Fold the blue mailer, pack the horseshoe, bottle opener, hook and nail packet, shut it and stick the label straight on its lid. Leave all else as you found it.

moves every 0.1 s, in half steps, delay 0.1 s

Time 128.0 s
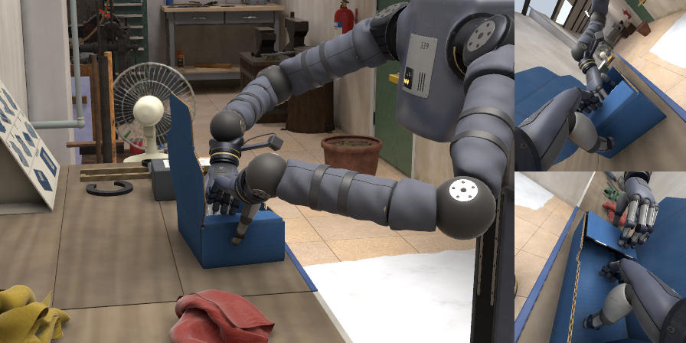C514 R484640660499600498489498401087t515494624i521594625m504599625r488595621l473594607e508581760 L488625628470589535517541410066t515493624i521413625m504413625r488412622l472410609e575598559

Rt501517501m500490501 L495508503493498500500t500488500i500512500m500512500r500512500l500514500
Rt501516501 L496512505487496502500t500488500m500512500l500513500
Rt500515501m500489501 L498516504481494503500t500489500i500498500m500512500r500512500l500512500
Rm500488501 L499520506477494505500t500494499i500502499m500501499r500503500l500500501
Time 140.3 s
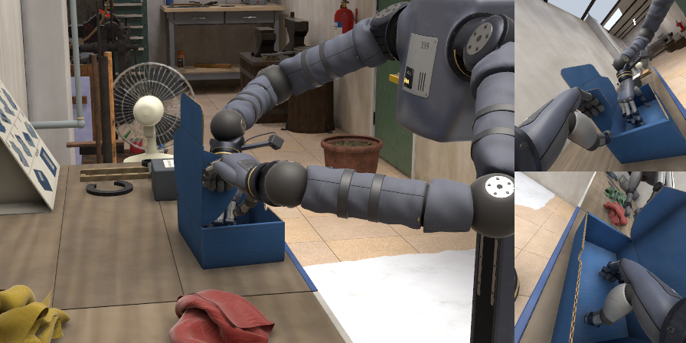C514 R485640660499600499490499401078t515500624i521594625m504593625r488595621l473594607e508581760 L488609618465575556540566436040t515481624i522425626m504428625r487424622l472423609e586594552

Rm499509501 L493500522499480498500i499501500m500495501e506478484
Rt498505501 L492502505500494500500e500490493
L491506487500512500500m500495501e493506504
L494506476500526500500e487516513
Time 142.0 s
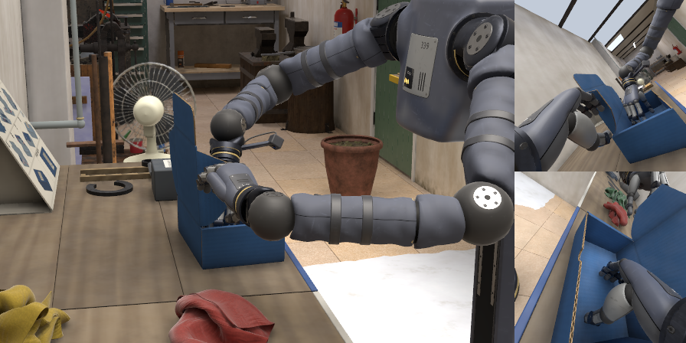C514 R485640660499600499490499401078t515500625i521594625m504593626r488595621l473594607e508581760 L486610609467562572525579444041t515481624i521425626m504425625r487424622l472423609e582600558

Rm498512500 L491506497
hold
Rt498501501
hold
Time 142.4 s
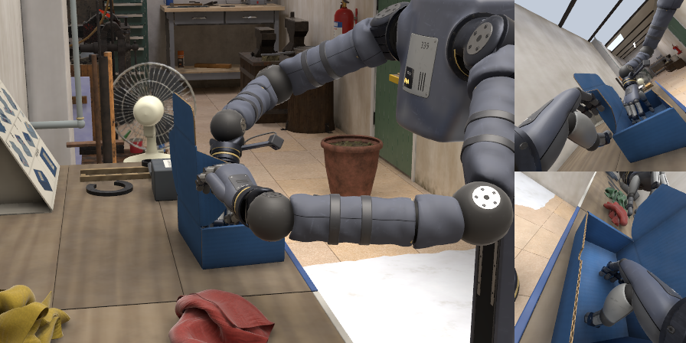C514 R485640660499600499490499401078t516500624i521594625m504594625r488595621l473594607e508581760 L485610608467562572525579444041t515481624i521425626m504425625r487424622l472423609e581600558

hold
R498522504t499512500i500491500m500493501r500491500l500492502 L518504502t500509501i500492500m500491500r500492500l501491500
R499506506i500487500m501488501r500488500l500488502 L548502507t500517501i500483500m500483500r500484500l501484499
R501476504i500487500r500488500l500487501 L579500511t500518501i500482500m500482500r500482500l500484497e581490473
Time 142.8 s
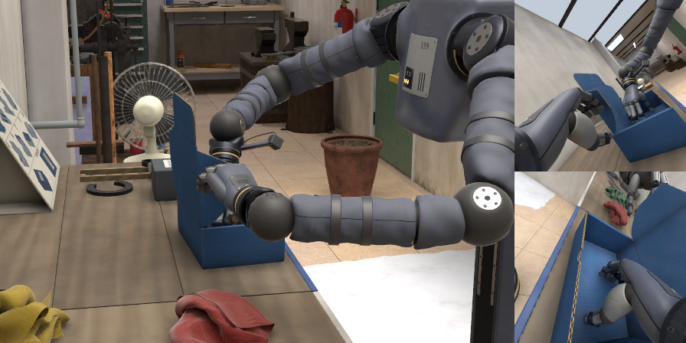C514 R485640660500600499490499401080t516500624i521592625m503598625r488593622l473592608e508581759 L487610609467562572525579444044t515482624i521424626m504424625r487423622l472421610e583600557

R504442502502502499500t500512500i500488500r500488500 L597496517t500512500i500486499e595480469
R510408501t500509500i500495500m500488499r500495500l499499499e486456512 L596494526495500496500l500497499e588468471
R510400505498500501500t500503500i500495500m500489499r500495500l499498500 L577494533487498492500i500499500
R502418518491498501500t500502500m500495500r500497500 L544498538482496488500i500501500
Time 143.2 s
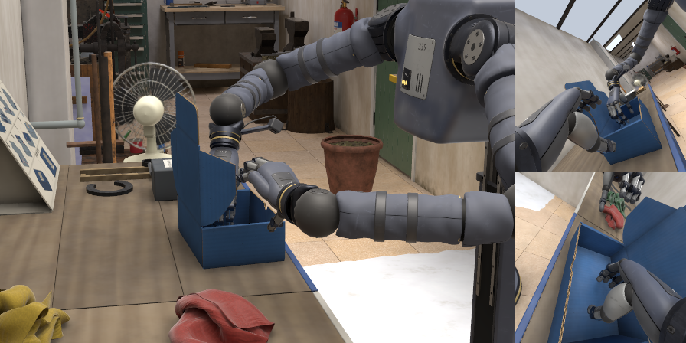C514 R485629660500600500489500401050t515516624i521577625m504584626r488578622l473580609e506576761 L505610612468563570527577443079t515500625i521405625m504406625r487405622l473408608e602596551

R491444530483498499500t500499500i500499500 L516502542478494485500l500498499
R482470545476496499500t501521496i500489498m500496499 L499500546473492484500
R477490553470496498500t500502500i500499500m500497500 L494498549469492482500
R476502559467496500500t501515497i500493499m500494499 L493498552468492480500
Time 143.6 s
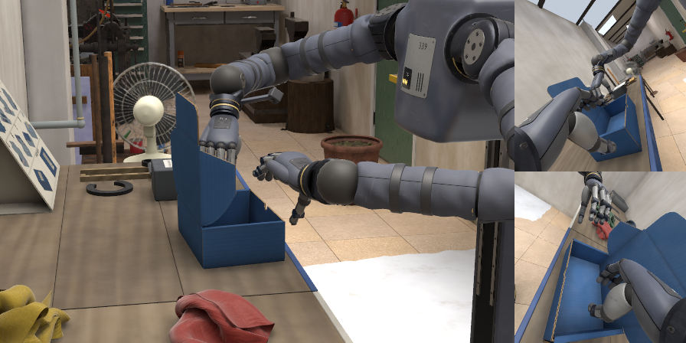C514 R484616666500599489491489401040t515520624i521573625m504577625r488575622l472578609e510571771 L511610620472577557537564432080t515501625i521406625m504406625r487405622l473406607e604587545

R473506561465496501500t499491501i500506501m500500501 L493500552470492479500
R470508560462496501500t500493501m500501500 L492500550471490481500
R470508560462496501500 L492500550469490482500
R470508560463496502500 L491502552468490480500
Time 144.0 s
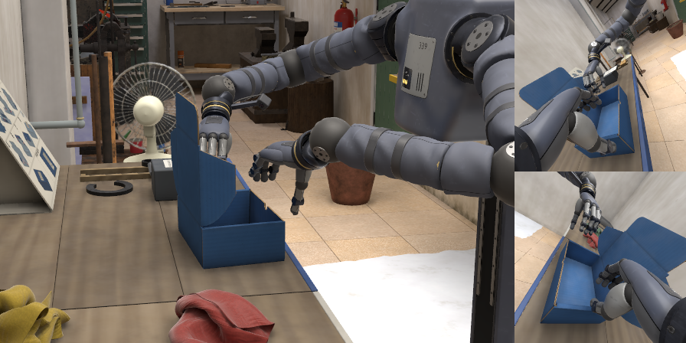C514 R479616678500593464494464407035t515523624i521573625m504574625r488575622l472578609e522575783 L510610631481591536548541423080t515501625i521406625m504406625r487405622l473407608e590581543

R470508560465496501500 L490502550468490480500
R472510559465496501500 L487504546471490481500
R471508557463494502500 L482506545473492484500
R471508555463494502500e523554480 L466514544477494486500
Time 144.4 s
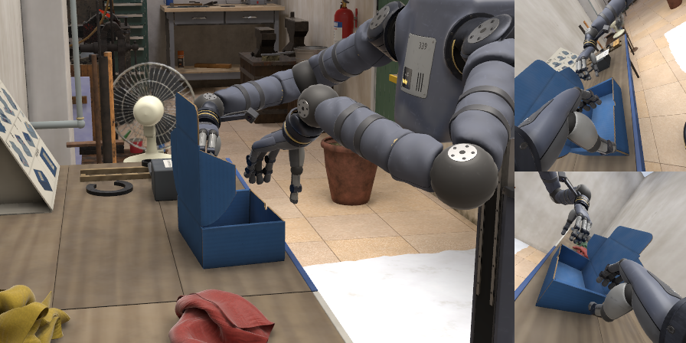C514 R473617689500582443496443418041t515519624i521575625m504575625r488575622l472578609e531582787 L509611639491598516557518419080t515501625i521406625m504406625r487405622l473407608e571583551

R469508551465496501500e517562467 L448522541482494490500
R464508540471496500500e502556456 L428536533491496494500
R459504525478496500500e485544448 L419550522
R452500503488498500500e469532439 L434574505500500500500
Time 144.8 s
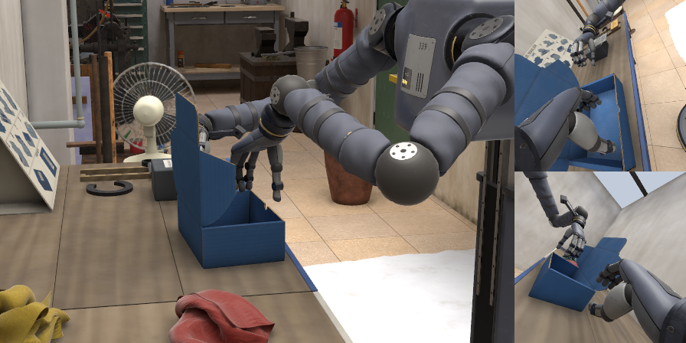C514 R466618701501563422500422437041t515519624i521575625m504575625r488575622l472578609e534594780 L499616649500600500561500421080t515501625i521406625m504406625r487405622l473407608e554586563

R445500486496500501500e458518436 L456590491
R443498475498500501500e449502440 L477588486
R445496471 L487574492
R461496470 L495558496
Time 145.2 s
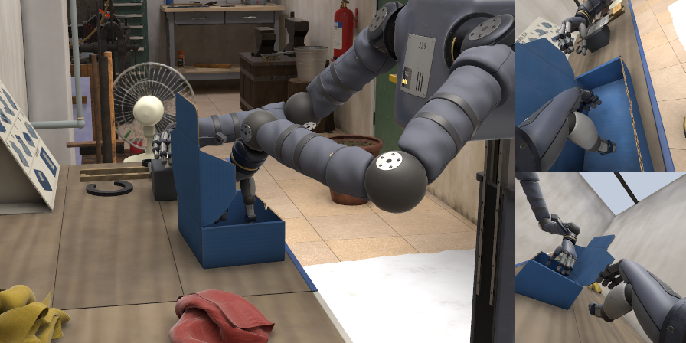C514 R456618700501557418500418443041t515519624i521575625m504575625r488575622l472578609e525598768 L488630649501600499561499421080t515501625i521406625m504406625r487405622l473407608e553591569

R481498467 L499544498
R499500465 L502534499
R509500466 L502534496
R519502474502498499500 L504536495m500497501
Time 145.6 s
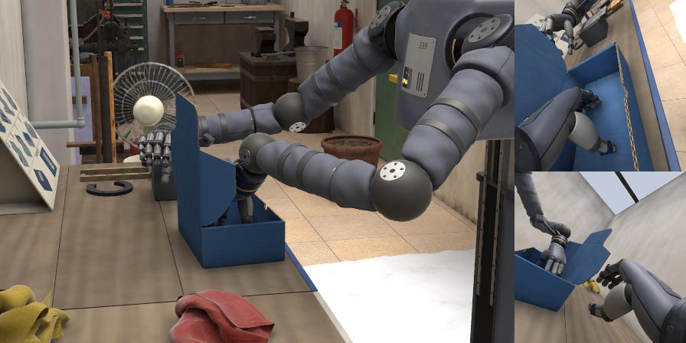C514 R450617693501557418501418443041t515519624i521575625m504575625r488575622l472578609e520598761 L487640649499600500561501421080t515502625i521406625m504408625r487405622l473407608e554594570

R528504484502496499500 Lt501498500m500496501
R541506497504492499500 Lt501497500m500495501
R552504502504488499500e526502536 Lm500494502
R552496495507488500500 Lt501496500
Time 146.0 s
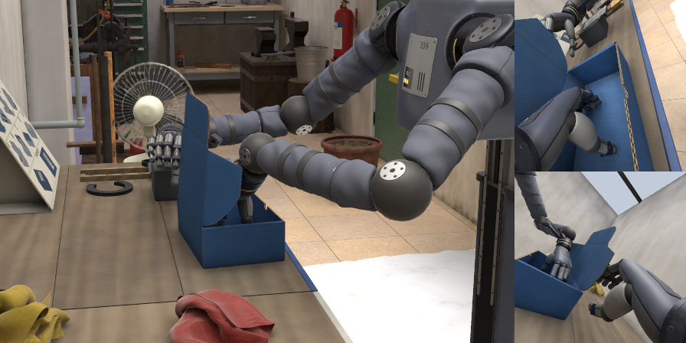C514 R456617689504559419503419441041t515519624i521575625m504575625r488575622l472578609e524600763 L487640649499600500561501421080t515503624i521406625m504409624r487405622l473407608e554594570

R546484482513490501500 Lm500493502
R536470471520496501500 Lt501495501m500492502
R527462465525504502500 Lt501495501
R521468462524516501500i501504501 Lt501494501m500491502
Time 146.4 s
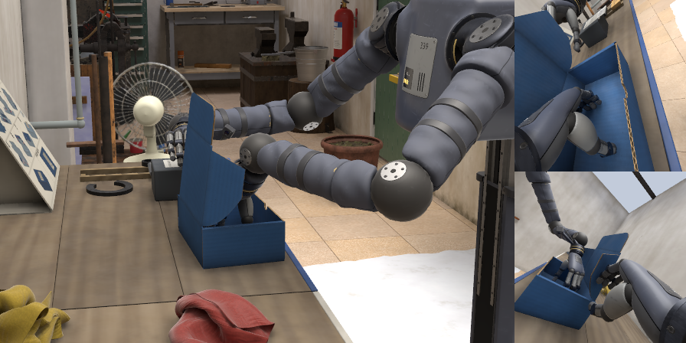C514 R467614686508566426507425434039t515519624i520572625m504575625r488575622l472578609e528598771 L487640649498600500561501421080t515503624i521406625m504409624r487405622l473407608e554594570

R516478463517526501500i501504501
R516490466510532501500m500503501 Lm499490502
R512498468504532499500i500499500m500504501e519482533 Lt501493501
R504500481502520499500m500505501e509486521 Lm499489502
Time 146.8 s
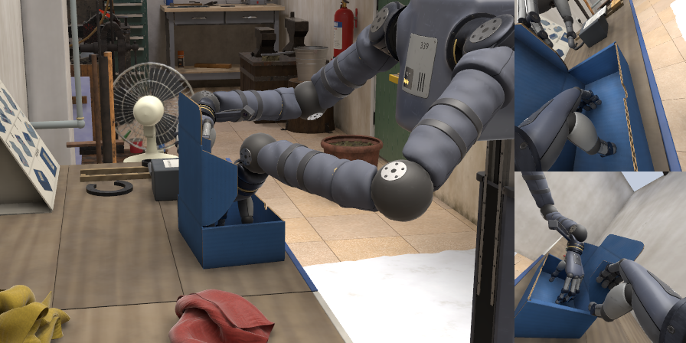C514 R471609680496576435495435424040t515519624i521576626m504571624r488575622l472578609e531593779 L487640649498600500561501421080t515502624i521406625m504408625r487405622l473406608e554594570

R496502493m500505501
R487506509500488500500
R482506519500474500500m500504501 Lt502494501m500489501
R478504524494472499500
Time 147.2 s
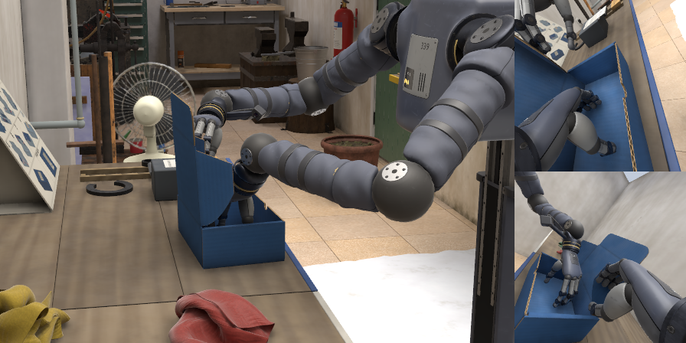C514 R472609678492577436491436424041t515519624i521575626m504575625r488575622l472578609e532592781 L487640649498600500561501421080t514501624i521406625m504407625r487405622l473406607e555594570

R474506526489474498500 Lt502494501m500488501
R469510530482476498500
R465510530477480498500m500501500 Lm499488501
R464508529477488498500
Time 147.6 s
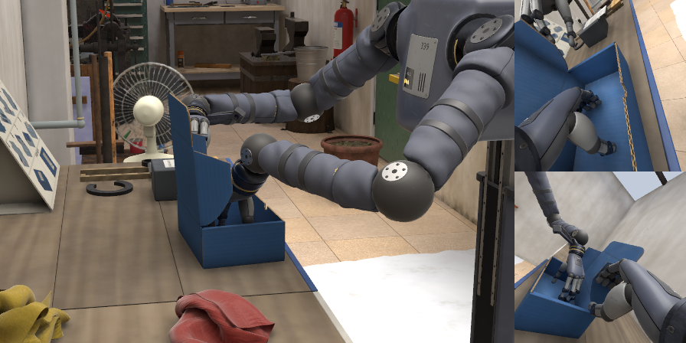C514 R469609684505571430505430429042t515519624i521575626m504577626r488575622l472578609e528595774 L487640648498600500561501421079t515501624i521406625m504407625r487405622l473406607e555594570

R465508523482494498500m500498500
R477506513489498498500 Lm499487501
R488504503
Lt502494502
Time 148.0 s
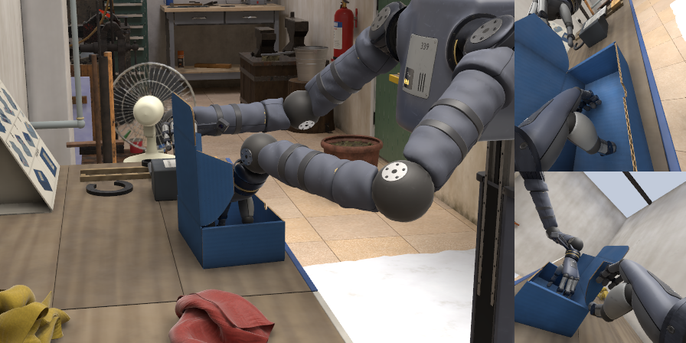C514 R463610688510561421508421440041t515519624i521574626m504576626r488575622l472578609e525598768 L487640648498600500561501421079t515501624i521406625m504407625r487405622l473406607e555594570

hold
Lm499487501
Lt501497500m499493500
R491504501 Lt501495500i500503500m500501500
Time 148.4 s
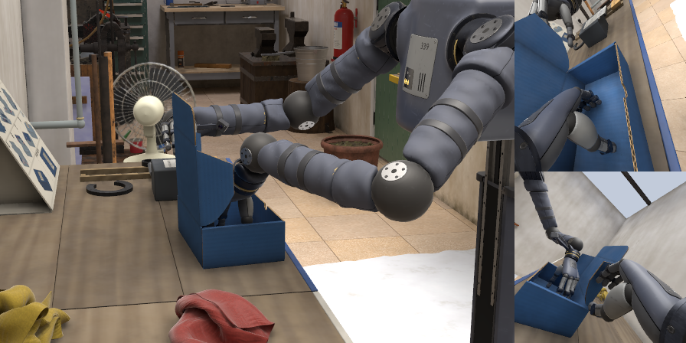C514 R463610688510561421508421440041t515519624i521574626m504575626r488575622l472578609e525598768 L487640649498600500561501421081t515501625i521406625m504403626r487405622l473406607e554594570

R489506502 Lt500492501i500505501m500505500
R491506501
Lm500505501
Lt501490501
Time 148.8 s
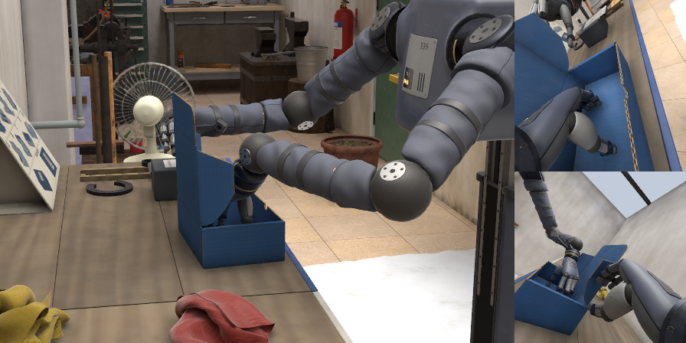C514 R463610689510561421508421440041t515519624i521574626m504575626r488575622l472578609e524598768 L486640649499600500561501421083t515503624i521408626m504403625r487405622l473406607e554594570

hold
R496502501502502499500 L506534494
R492502510506506498500 L504526495
R489500519512510497500 L506512498
R486498530517518493500e515474545 L508484502
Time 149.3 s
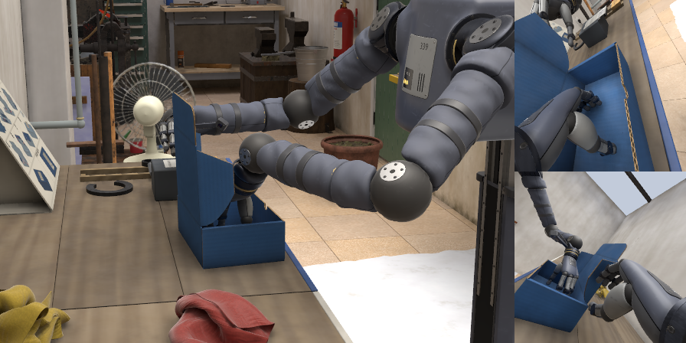C514 R462610690508563423506423437041t515519624i521574626m504575626r488575622l472578609e525597769 L487640649499600500561501421082t515502625i521408626m503403625r487405622l473406607e554594570

R488494537522524493500 L513454506
R490494535524526494500 L517418508t500505499i500496499m501500500
R491496527524524494500 L526404507
R489498519526524492500 L529410493500496500500m500499500e494462476
